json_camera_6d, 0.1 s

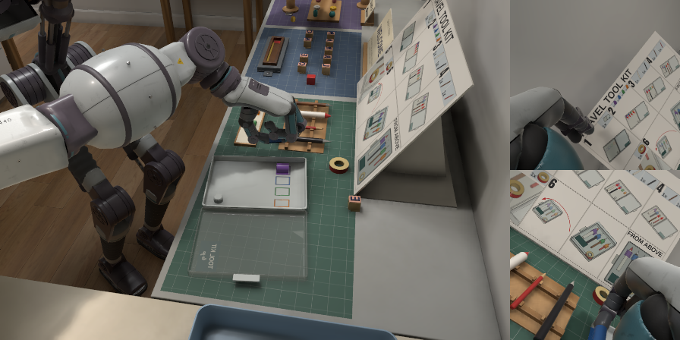R 46 -56 962, 16 75 64, 97 -1 -23, 8, tips 24 37 134, 27 75 135, 9 54 90. L 223 -511 981, 3 75 66, -78 -39 48, 119, tips 21 14 152, 30 -130 154, 6 -130 154. Camera 643, -3 -75 -66
{"right": {"position": [0.046, -0.056, 0.962], "rotation": [0.163, -0.664, 0.729, 0.973, -0.015, -0.231], "gripper": 0.008, "thumb": [0.024, 0.037, 0.134], "index": [0.027, 0.075, 0.135], "middle": [0.009, 0.054, 0.090]}, "left": {"position": [0.223, -0.511, 0.981], "rotation": [-0.620, 0.533, -0.575, -0.784, -0.393, 0.481], "gripper": 0.119, "thumb": [0.021, 0.014, 0.152], "index": [0.030, -0.130, 0.154], "middle": [0.006, -0.130, 0.154]}}

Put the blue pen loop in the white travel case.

{"right": {"position": [0.054, -0.024, 0.929], "rotation": [0.145, -0.673, 0.725, 0.971, -0.044, -0.235], "gripper": 0.006, "thumb": [0.024, 0.037, 0.134], "index": [0.026, 0.076, 0.134], "middle": [0.009, 0.054, 0.091]}, "left": {"position": [0.223, -0.511, 0.982], "rotation": [-0.620, 0.534, -0.574, -0.784, -0.393, 0.481], "gripper": 0.119, "thumb": [0.021, 0.014, 0.152], "index": [0.030, -0.130, 0.154], "middle": [0.006, -0.130, 0.154]}}
